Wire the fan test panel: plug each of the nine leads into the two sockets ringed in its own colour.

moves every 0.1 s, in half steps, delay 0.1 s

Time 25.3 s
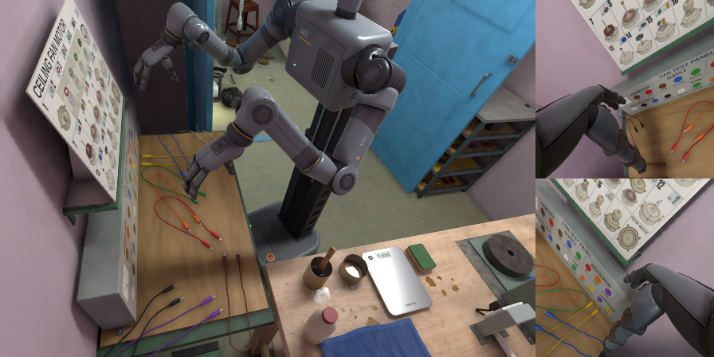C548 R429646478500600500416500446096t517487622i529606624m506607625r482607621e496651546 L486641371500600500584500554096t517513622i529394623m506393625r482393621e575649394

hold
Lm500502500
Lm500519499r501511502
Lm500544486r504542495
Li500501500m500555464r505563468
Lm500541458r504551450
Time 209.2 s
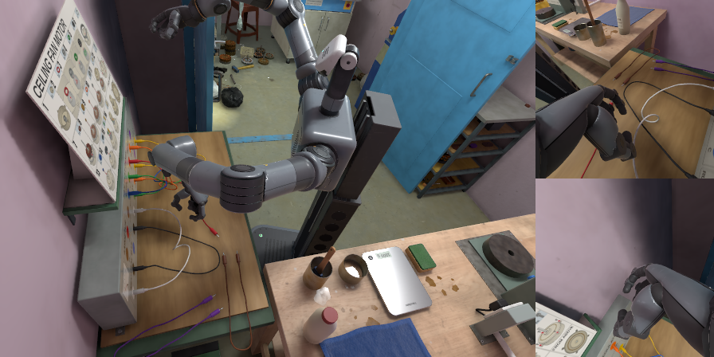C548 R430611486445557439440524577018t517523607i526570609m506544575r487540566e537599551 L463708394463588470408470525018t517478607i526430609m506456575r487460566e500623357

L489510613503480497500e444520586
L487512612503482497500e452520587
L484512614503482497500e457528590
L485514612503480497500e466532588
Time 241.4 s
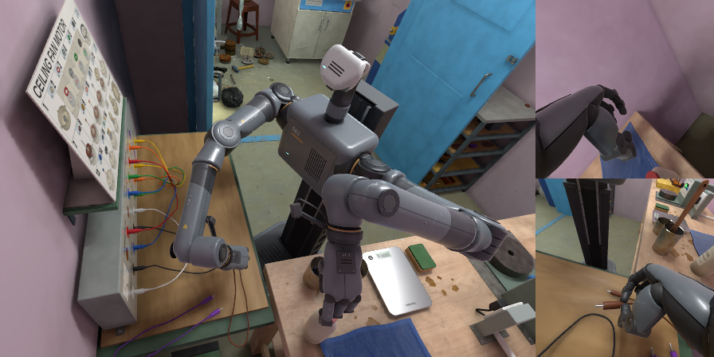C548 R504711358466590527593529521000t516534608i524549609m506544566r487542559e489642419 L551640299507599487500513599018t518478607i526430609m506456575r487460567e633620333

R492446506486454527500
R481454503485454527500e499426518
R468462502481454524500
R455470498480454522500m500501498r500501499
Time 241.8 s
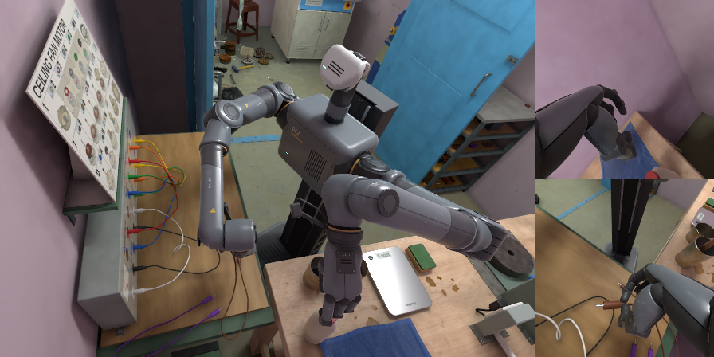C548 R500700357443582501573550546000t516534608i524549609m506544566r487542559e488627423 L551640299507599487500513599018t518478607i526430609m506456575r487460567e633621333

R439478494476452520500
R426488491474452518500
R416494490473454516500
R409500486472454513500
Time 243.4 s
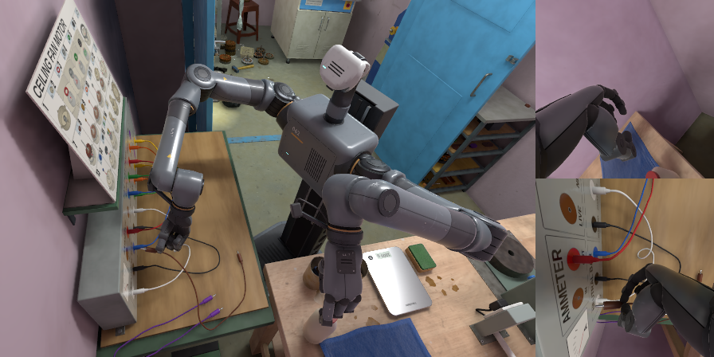C548 R456697347467545417514589542000t516535608i524549609m506545563r486542557e466628456 L551640299507599487500513599018t518478607i526430609m506456575r487460567e633621333

R482514491502506494500
R467526483505512491500
R465520484503512488500
R472508488503510488500
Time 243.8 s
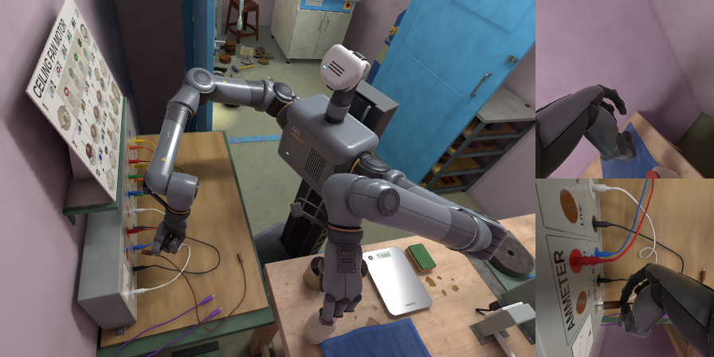C548 R451701344464548420520588543000t516535608i524549609m506545563r486542557e466632452 L551640299507599487500513599018t518478607i526430609m506456575r487460567e633621333

R481500495502508492500
R488498499
R494498500
R498498501
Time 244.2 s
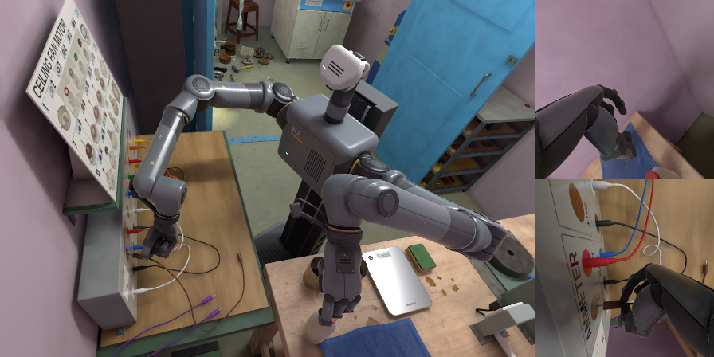C548 R447701343463550422526586543000t516535608i524549609m506545563r486542557e466634451 L551640299507599487500513599018t518478607i526430609m506456575r487460567e633621333

R498492506
R497484510
R494480513
R493480512t502507497i499493496
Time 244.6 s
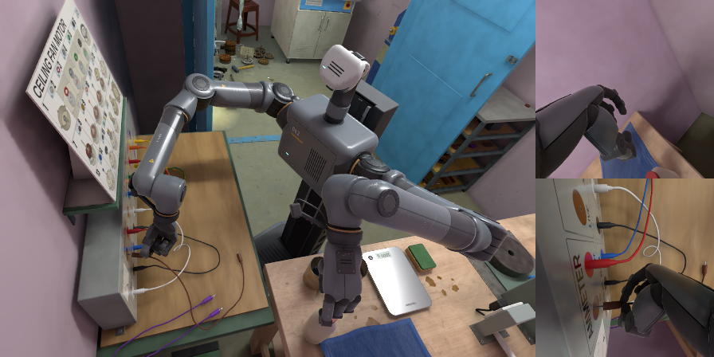C548 R447699344463550422526586543000t516535608i524550609m506545563r486542557e466633453 L551640299507599487500513599018t518478607i526430609m506456575r487460567e633621333

R492486508i499492495
Rt503509496i500491494
Rt503510496i499490494
Rt503511495i499489493
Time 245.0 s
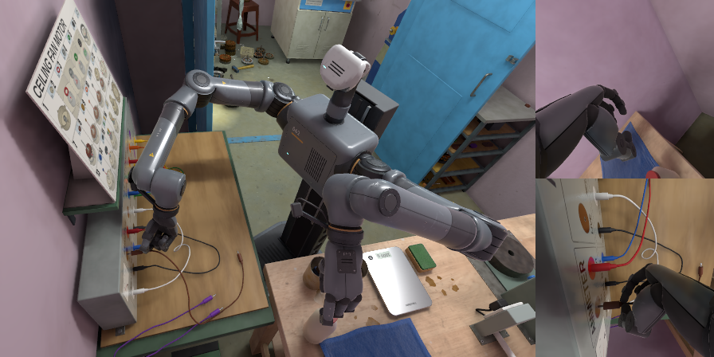C548 R447697346463550422526586543000t515535608i524550609m506545563r486542557e465632454 L551640299507599487500513599018t518478607i526430609m506456575r487460567e633621333

hold
R486498498
R476498496
R469498494
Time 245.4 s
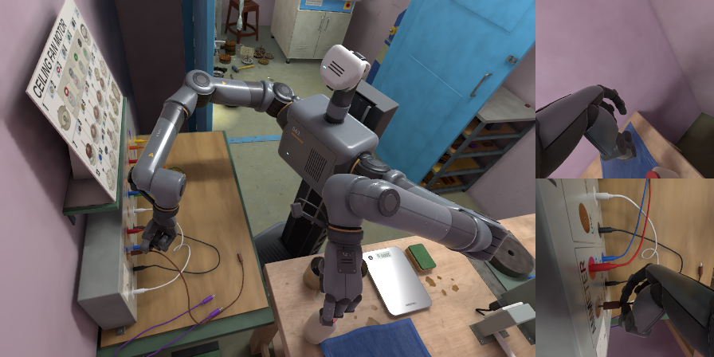C548 R446697346463550422526586543000t515535608i524550609m506545563r486542557e465632454 L551640299507599487500513599018t518478607i526430609m506456575r487460567e633621333

R464496495
R464496495
R469498494
hold
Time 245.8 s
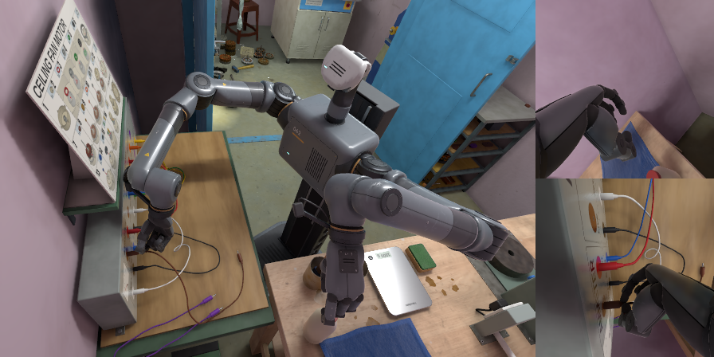C548 R444697345464551422527586544000t515536608i524551609m506545563r486542557e466633453 L552640300507599487500513599018t518478607i526430609m506456575r487460567e633621333

R472498497
R482500499
R494500500 L490502499
R496500501
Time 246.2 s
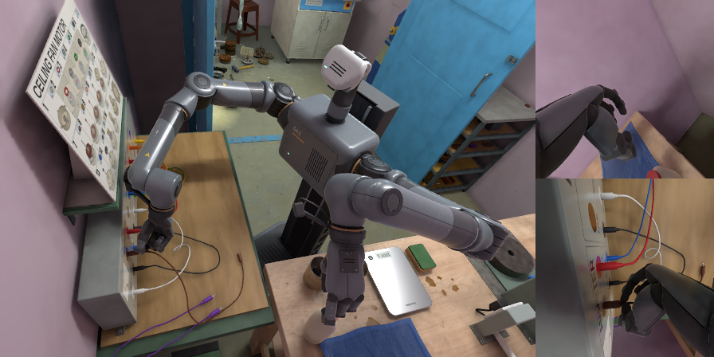C548 R444697345463550422526586543000t515536608i524551609m506545563r486542557e465633454 L551640299507599487500513599018t518478607i526430609m506456575r487460567e633620333

L496500501
R496498501 L502500501
hold
hold
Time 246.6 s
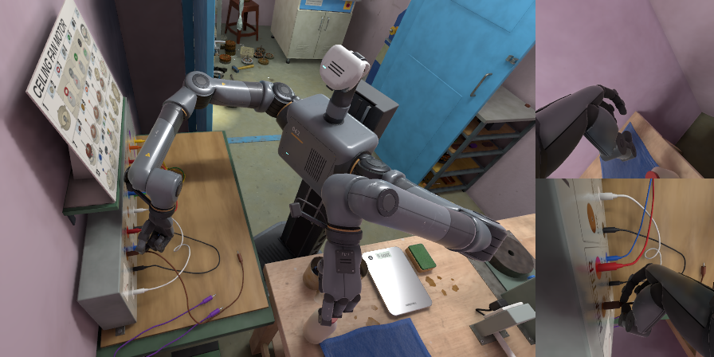C548 R444697345463550422526586543000t515535608i524550609m506545563r486542557e465633454 L551640299507599487500513599018t518478607i526430609m506456575r487460567e633621333

R498500501t503505497i500496495m500499502r500500502
R501500502t502495499i501510499m500500506r500498506
R505500503t502488500i502519500m500498508r500498508
R511500507t502488500i502519501m500499508r500499506
R517494513t500491501i501511501m500500506r500500504e501482513
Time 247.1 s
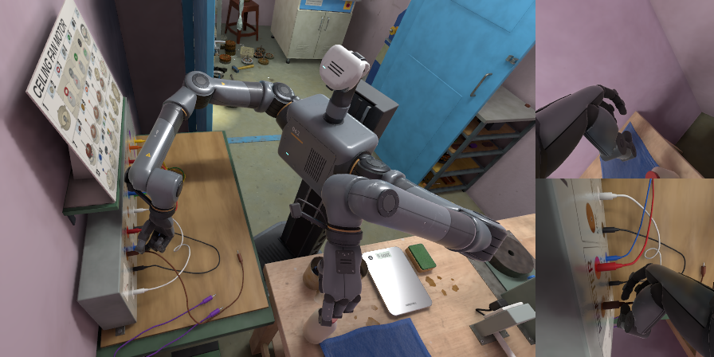C548 R445697346463550422526586543009t517528608i525563609m506543570r487540564e465632454 L550641299507599487500513599018t518478607i526430609m506456575r487460567e633621333

R527488522t500497500
R540482527509510498500
R550478530518524496500
R568478531526534495500
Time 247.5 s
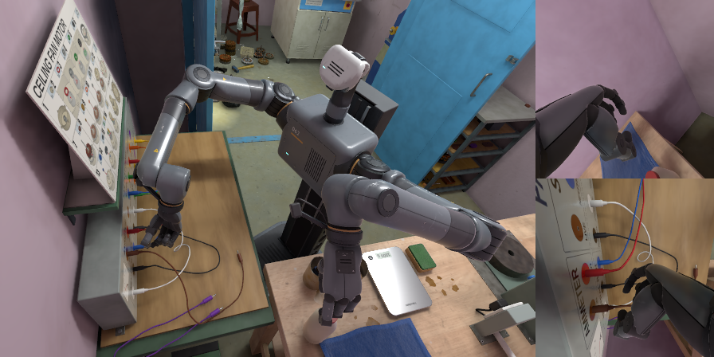C548 R451694351459553426529584545018t517523608i526570609m506544575r487541566e467625456 L550640300507599487500513599018t518478607i526430609m506456575r487460567e633621333

R585482531532542490500 L501500498
R588494528533546486500
R586504521531548484500
R584516512530548481500
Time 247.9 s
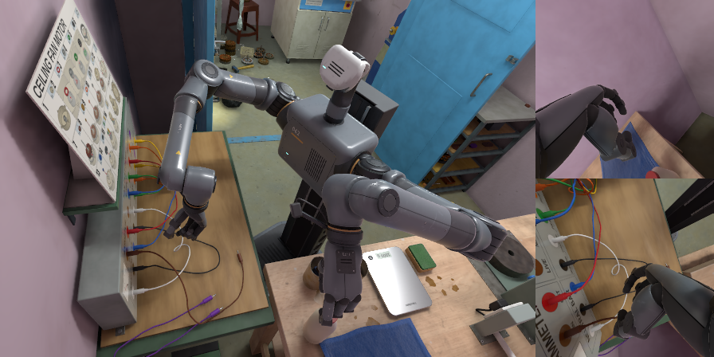C548 R468692358446571455550571550018t517523608i526570609m506544575r487541566e473620445 L551640299507599487500513599018t518478607i526430609m506456575r487460567e633621333

R581524505529546477500
R578532502526546474500
R573536499522546473500
R568540495518546472500
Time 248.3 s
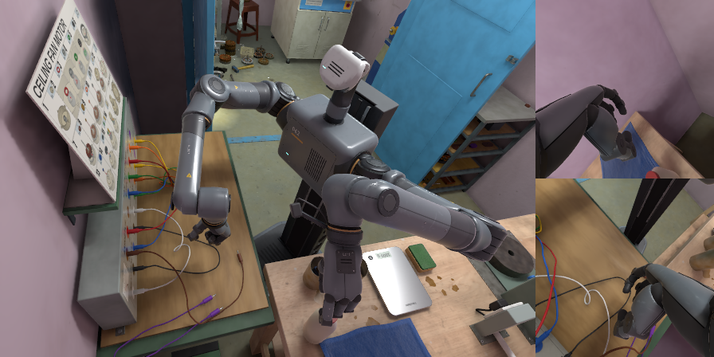C548 R486698361449586490577550540018t517523608i526570609m506544575r487541566e478627433 L551640299507599487500513599018t518478607i526430609m506456575r487460567e633621333

R564544494514546471500
R560548493511548468500
R553550494509546467500
R545550493507546467500
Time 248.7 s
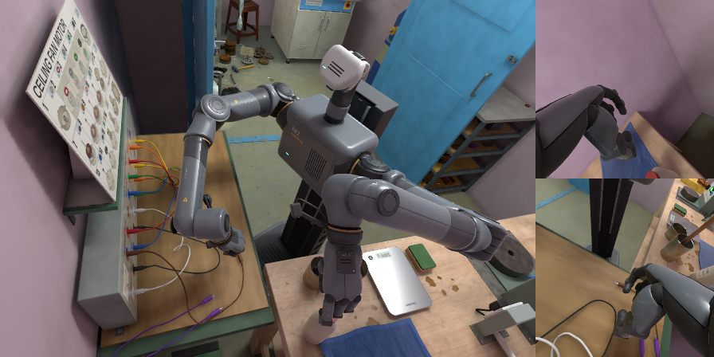C548 R500708360471595514595527513018t517523608i526570609m506544575r487541566e479640429 L551640299507599487500513599018t518478607i526430609m506456575r487460567e633621333

R537548493502546468500
R526546495499548467500
R519546497496546468500
R511538499495538474500
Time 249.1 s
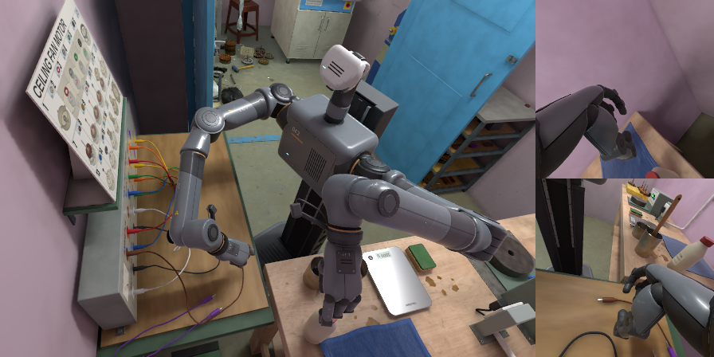C548 R509718359502598522598503479018t517523608i526570609m506544575r487541566e474653435 L551640299507599487500513599018t518478607i526430609m506456575r487460567e633621333

R504528501495528480500e481530534
R502514501497516489500
R500504500
hold
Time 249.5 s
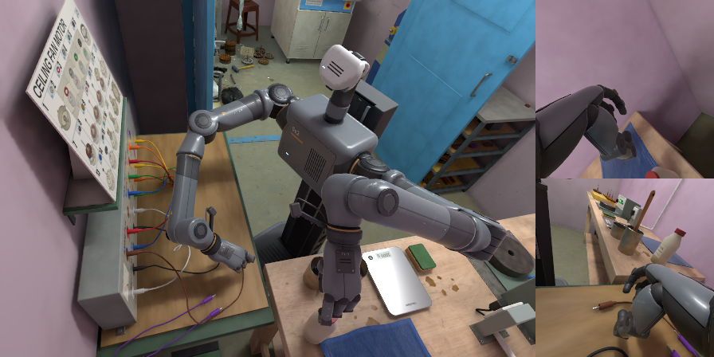C548 R511723359518597518592490462018t517523608i526570609m506544575r487541566e471657439 L550640299507599487500513599018t518478607i526430609m506456575r487460567e633621333

hold
R518520503500492500500t500503500i500497500
R534540503500484500500t500505500i500495500
R531544502500484500500i500495500
